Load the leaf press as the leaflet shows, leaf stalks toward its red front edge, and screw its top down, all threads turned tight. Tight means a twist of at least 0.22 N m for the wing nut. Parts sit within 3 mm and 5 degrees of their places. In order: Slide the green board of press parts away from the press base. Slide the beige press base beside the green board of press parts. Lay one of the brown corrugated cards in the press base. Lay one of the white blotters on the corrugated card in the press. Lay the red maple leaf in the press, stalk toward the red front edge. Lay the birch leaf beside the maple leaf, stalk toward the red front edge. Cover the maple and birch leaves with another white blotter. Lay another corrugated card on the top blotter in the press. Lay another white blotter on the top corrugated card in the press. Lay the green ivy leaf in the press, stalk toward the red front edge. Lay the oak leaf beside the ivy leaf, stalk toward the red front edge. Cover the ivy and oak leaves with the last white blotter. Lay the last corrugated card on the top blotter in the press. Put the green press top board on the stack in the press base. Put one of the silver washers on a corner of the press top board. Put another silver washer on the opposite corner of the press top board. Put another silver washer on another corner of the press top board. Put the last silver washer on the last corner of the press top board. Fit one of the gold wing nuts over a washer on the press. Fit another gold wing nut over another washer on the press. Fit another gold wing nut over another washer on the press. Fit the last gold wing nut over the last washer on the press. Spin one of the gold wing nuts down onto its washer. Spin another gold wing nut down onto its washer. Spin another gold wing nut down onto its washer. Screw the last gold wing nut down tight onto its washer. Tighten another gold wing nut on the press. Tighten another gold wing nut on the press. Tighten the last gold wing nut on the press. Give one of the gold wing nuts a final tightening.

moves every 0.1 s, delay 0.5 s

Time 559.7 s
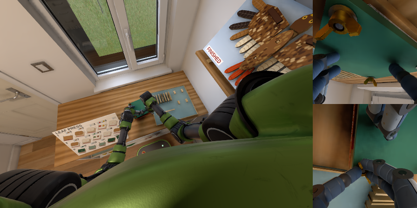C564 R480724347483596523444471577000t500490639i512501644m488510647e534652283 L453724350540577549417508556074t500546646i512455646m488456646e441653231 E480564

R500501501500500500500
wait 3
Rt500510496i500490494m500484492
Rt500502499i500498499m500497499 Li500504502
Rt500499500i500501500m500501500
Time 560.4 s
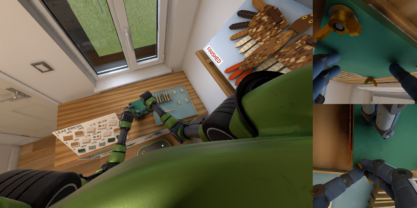C564 R480723347484596523444472578000t500489640i512501644m488510647e534651283 L453724349540577549417508556074t500546645i512455646m488456646e441653231 E480564

Rt500497500i500502500m500502500
Rt500496501i500503500m500503500
Rt500491502i500509500m500508499
R500501502t500483505i500519501m500514498
Rt500480505m500511498
Rt500489504m500506500
Rt500499502i500505501m500501500
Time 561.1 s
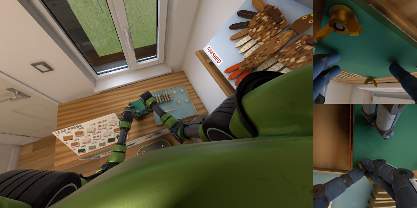C564 R480723346483596523444472578002t500489639i512503645m488512648e534651283 L453724349541577549417508556074t500546645i512455647m488456646e441653231 E480564

Rt500506501i500502501
Rt500506500m500499500
hold
Lt500502501
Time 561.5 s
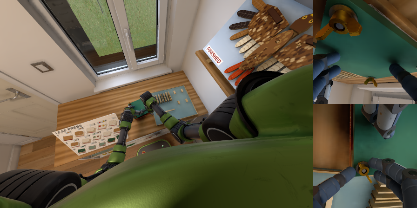C564 R480724347483596523444471578033t500471644i512519646m488523646e534651283 L453724349541577549417508556074t500546645i512455647m488456646e441653231 E480564

hold
hold
Li500504501
R501499501500501500500
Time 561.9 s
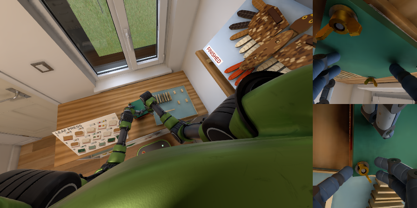C564 R480724347483596523444471578031t500475645i512523647m488523647e534651283 L453724349541577549417508556074t500546646i512455647m488456646e441653231 E480564

R501495501501501500500 Lt500503501
R501485501502501500500
R502475499505498502500
R506465493511494507500
R510466488514486510500 Lt500503500i500505501
R513477487511476507500
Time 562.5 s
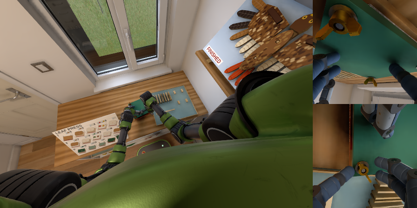C564 R480723347483596524445471578031t500476645i512523647m488523647e534652282 L453724349540577549417508556074t500546646i512455647m488456646e441653231 E480564

R509495495503470501500
R498514509493469492500
R488522519488475487500
R487518518490485489500
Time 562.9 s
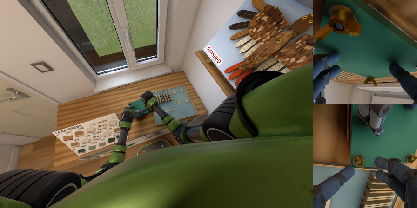C564 R482713345476592532443460572030t500476645i512523647m488523647e541653274 L453724349540577549417507555074t500546646i512454646m488456646e441653230 E480564

Li500503502
Lt500502500
hold
L501515497
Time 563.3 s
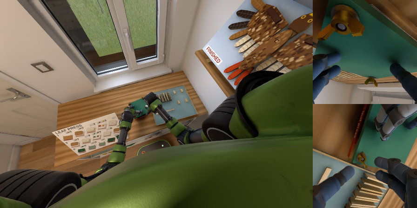C564 R481715346472594518419467548030t500476645i512523647m488523647e539653276 L453724349540577549417508556074t500547646i512455646m488456646e440653231 E480564

hold
R500503501 Li500504502
R500506500499500500500 Lt500502501
R500510500
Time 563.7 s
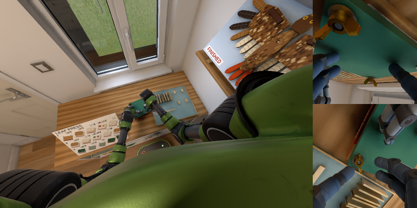C564 R481716347475596515416471546030t500476645i512523647m488523647e535652281 L453724349540577549417508556074t500546645i512455646m488456646e441653231 E480564

R500513500 Lt500502501
R500516501
R500517501
R500514501 Li500504501
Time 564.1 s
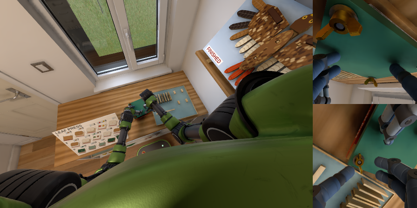C564 R481717347474596515416471546030t500476645i512523647m488523647e535652281 L453724349541577549417508556074t500546645i512455647m488456646e441653231 E480564

R500508501500501500500
hold
hold
hold
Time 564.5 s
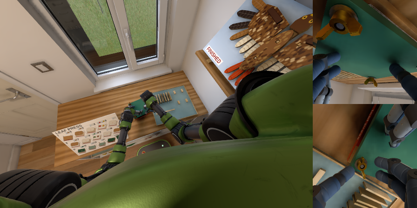C564 R481722346474596514416471547030t500476645i512523647m488523647e535652282 L453724349541577549417508556074t500546646i512455647m488456646e441653231 E480564

R500501502t500505500i500495500m500495500
R500502502
Ri500495500m500495500
R500502502500501500500t500499500i500495500m500495500
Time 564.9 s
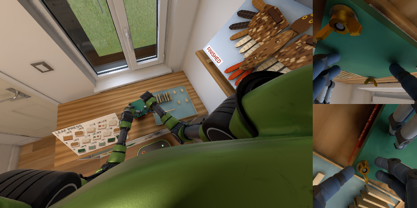C564 R481723346475596514417471547030t500476645i512523647m488523647e535652282 L453724349540577549417508556074t500546646i512455647m488456646e441653231 E480564

Rt500499500i500495500m500495500 Lt500501500
Ri500495500m500495500 Li500503501
Ri500495500m500495500
Ri500495500m500495500
Ri500495500m500495500
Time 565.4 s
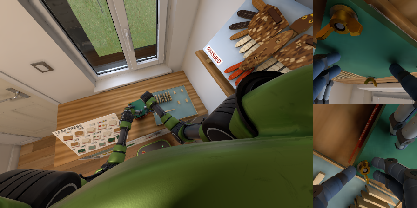C564 R481724346475596514417471548022t500478646i512518647m488518647e534652282 L453724349540577549417508556074t500547646i512455647m488456646e440653231 E480564

Ri500495500m500495500
Ri500494500m500495500
Rt500503499i500497499m500498499
Rt500513496i500491496m500491496
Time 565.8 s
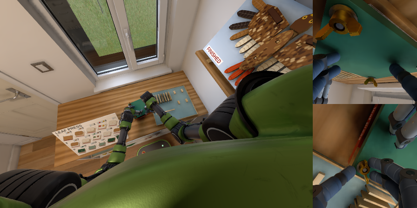C564 R481724346475596515417471548017t500477646i512511647m488512647e534652282 L453724349540577549417508556074t500546645i512455646m488456646e441653231 E480564

R500501501500501500500t500524490i500484491m500484492
R500501501500508500500t500531484i500478487m500478488 Li500504502
R499501502500515500500t500530485 Lt500501501
R498501502500522500500m500478488
R498500502500524500500
R499500502500525501500t500527487
R499500502500524501500i500483490m500477487
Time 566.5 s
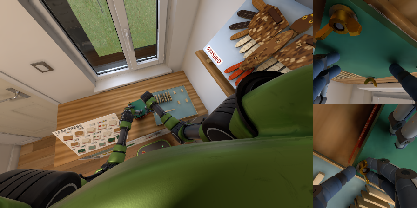C564 R481724346475596515418471549013t500478645i512508647m488509647e534652282 L453724349540577549417508556074t500546645i512455646m488456646e441653231 E480564

R500500502501517501500i500484492m500476487
Ri500486492m500475486 Lt500502501
Rt500519491i500484491m500476487
hold
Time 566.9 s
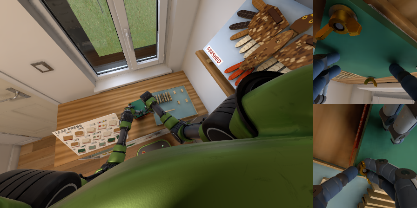C564 R481724346481596520434472570009t500481644i512504645m488509647e534651283 L453724349540577549417508556074t500546646i512455647m488456646e441653231 E480564

hold
R500501502500500500500 Lt500502500
hold
hold
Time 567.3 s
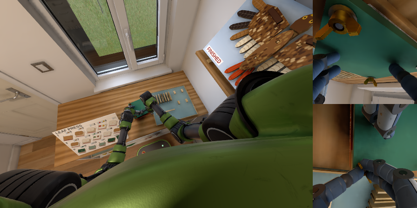C564 R480724347484596523445472578000t500490640i512502644m488510647e534651283 L453724350540577549417508556074t500546646i512455647m488456646e441653231 E480564

Li500504501
R500501501500500500500
hold
hold
hold
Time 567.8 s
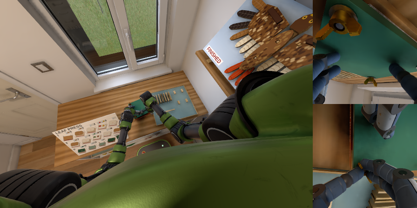C564 R480724347484596523444472578000t500490640i512502644m488510647e534651283 L453724349540577549417508556074t500546646i512455647m488456646e441653231 E480564

Rt500512495i500489494m500482491
Rt500503499i500497498m500495498
Rt500499500i500501500m500501500
Rt500498500i500502500m500502500
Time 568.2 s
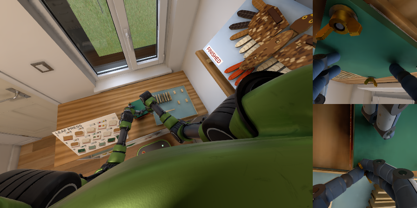C564 R480723346484596522444473578000t500490640i512502644m488511648e533651283 L453724349540577549417508556074t500546646i512455647m488456646e441653231 E480564

Rt500496501i500503500m500503500
Rt500494501i500505500m500505499
Rt500484504i500517501m500512499
Rt500480505i500517502m500510499
Rt500485505m500507500
Rt500496502i500507501
Rt500504501
Rt500507500
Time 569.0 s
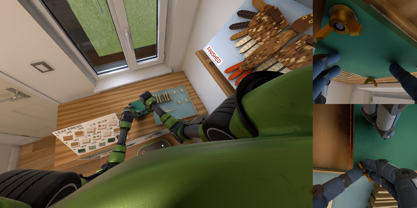C564 R480724346484596523444472578012t500483641i512508645m488516647e534651283 L453724349540577549417508556074t500546646i512455646m488456646e441653231 E480564

Rt500505500i500501500
hold
hold
hold
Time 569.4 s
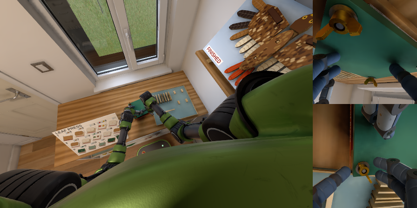C564 R480724346484596523444472578034t500471645i512522646m488523647e534651283 L453724349540577549417508556074t500546646i512455646m488456646e441653231 E480564

R500500502
R501499502500501501500
R501496502501501501500
R502487501502501501500
R502477500504499502500
R505467494510495506500
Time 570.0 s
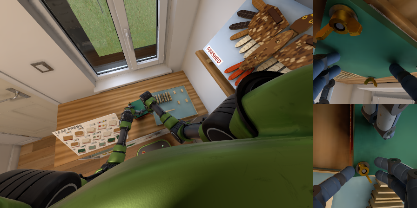C564 R480723346484596523444472578030t500476645i512523646m488523647e534651283 L453724349540577549417508556074t500546646i512455646m488456646e441653231 E480564

R509465488514488510500
R513474487512478508500
R511490492505471502500 L500515497
R500510506495469493500
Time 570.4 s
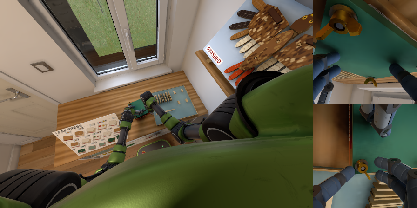C564 R481720347483595525445470578030t500476645i512523646m488523647e535652281 L453724349540577549417508556074t500546645i512455646m488456646e441653231 E480564

R489522517488474487500
R487519518489483488500
L499516498
R498503504 Lt500501500
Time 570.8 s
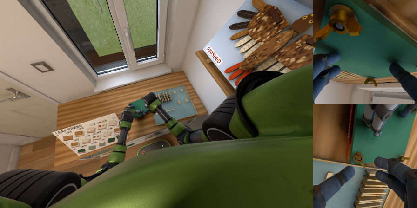C564 R484711343468590530431456558030t500476645i512523646m488523647e544653271 L453724350540577549417508556074t500547645i512456646m488456646e440653231 E480564

hold
hold
R500501501
R499504501500501500500
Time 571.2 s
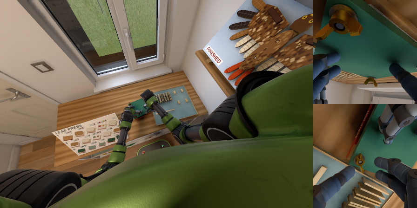C564 R481716346475596515417471547030t500476645i512523646m488523647e536652280 L453724349540577549417508556073t500545645i512454646m488456646e441653230 E480564

R499508501500502501500 Lt500501501
R500512501 Li500505502
R501514501
R501516501500501500500
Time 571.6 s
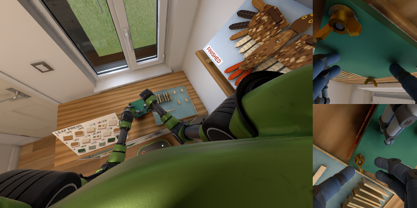C564 R481716347475596514416471547030t500476645i512523646m488523647e535652282 L453724350540577549417508556074t500546645i512455646m488456646e440653231 E480564

R500517501
R500513501
hold
hold
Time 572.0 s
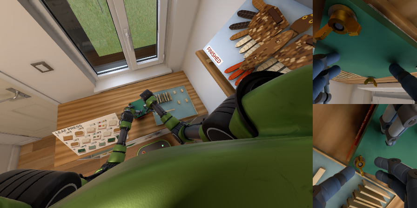C564 R481720347474596515417470548030t500476645i512523646m488523647e535652281 L453724349540577549417508556074t500546645i512455646m488456646e441653231 E480564

hold
R500502501t500503500i500497500m500495499 Lt500502501
R500502501499501500500t500504500i500496500m500494499
Rt500504500m500495500
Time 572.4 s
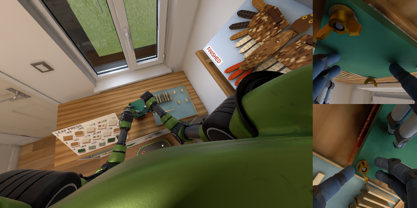C564 R481723347475596515418470549030t500476645i512523646m488523647e535652282 L453724349540577549417508556074t500546645i512455646m488456646e441653231 E480564

R499501502t500501500i500496500m500496500
Rt500499500i500496500m500496500
Ri500496500m500495500
Ri500496500
Ri500496500m500496500
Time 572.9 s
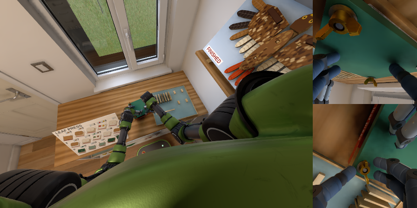C564 R481724346475596515418471549023t500479645i512519646m488518646e535652282 L453724350540577549417508556074t500546646i512455647m488456646e440653231 E480564

Ri500496500m500495500
Ri500496500 Lt500502500
Ri500496500m500495500
Ri500496500m500495500
Ri500496500m500500499 Li500505501
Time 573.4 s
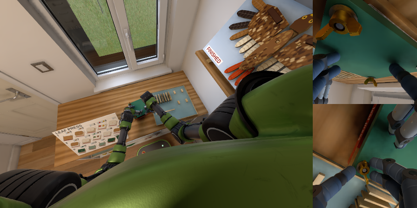C564 R481724347475596515418471549019t500477645i512514646m488513646e534652282 L453724349540577549417508556074t500546646i512455647m488456646e441653231 E480564

R500502501500501500500i500496500m500501499
R500502501500508500500i500495500
R500502501500516500500t500507498i500496498m500493498
R499501501500522500500t500517494i500488494m500485495
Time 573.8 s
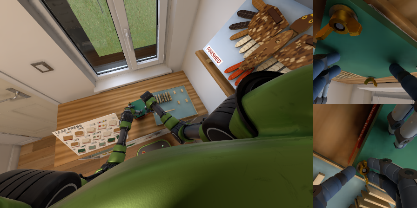C564 R481724347475596515418471549015t500477645i512509646m488509647e534652282 L453724349541577549417508556074t500546645i512455647m488456646e441653231 E480564

R499501501500525500500t500526488i500481489m500478490
R499501501500525500500t500528486i500480489m500476488
R499501502500524500500m500474486
R499501502500517500500i500483491m500473486
R500501502i500485492m500472485
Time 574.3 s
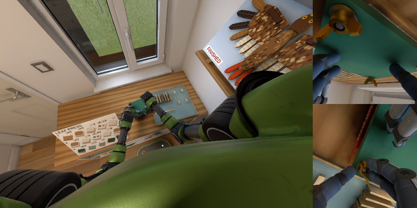C564 R481724347477596518426471560012t500479645i512507646m488509646e534652282 L453724349540577549417508556074t500546645i512455646m488456646e440653231 E480564

Ri500487492m500471484
R502501501500501501500t500521490i500485491m500474486
hold
Rt500517493
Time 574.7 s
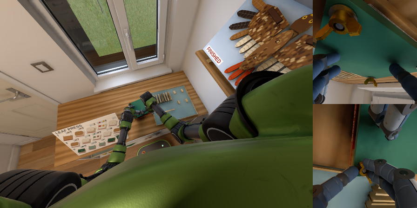C564 R480724347484596524444471578008t500482644i512502644m488510647e534652282 L453724350540577549417508556074t500546645i512455646m488456646e441653231 E480564

R501502502500503500500
R501502502500508500500 Li500506502
R501502502501513500500
R501503502501516501500
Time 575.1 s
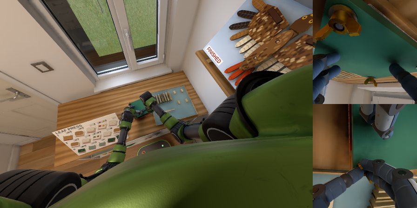C564 R480724347484596524447471579000t500490640i512501644m488510648e534652283 L453724350540577549417508556074t500546645i512455646m488456646e441653231 E480564

R500503502501517501500m500471484
R500503502500517501500
R500503502500517501500 Lt500501501
R500503502500517501500
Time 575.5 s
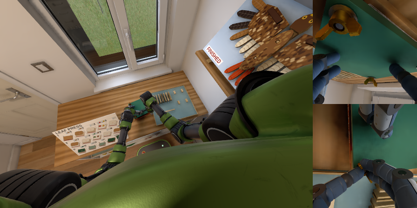C564 R480723347485596524450472582000t500490640i512501644m488511648e534651283 L453724350540577549417508556074t500546645i512455646m488456646e441653231 E480564

R501503502500515500500
R501503502
hold
R501503502501502501500
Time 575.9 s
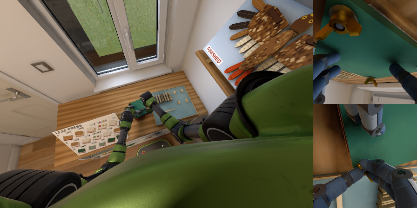C564 R480723347490596527466471590000t500490640i512501644m488511648e534652283 L453724350541577549417508556074t500546645i512455647m488456646e441653231 E480564

hold
hold
R500501502500500500500
hold
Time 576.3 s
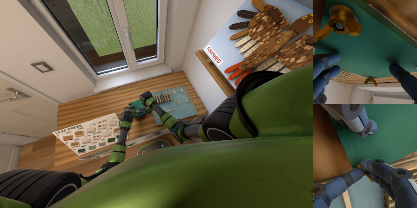C564 R480723347494596528479472594000t500490640i512500644m488512649e534651283 L453724350541577549417508556074t500546646i512455647m488456646e441653231 E480564

Ri500486492m500470483
Li500506501
R500501501500500500500
hold
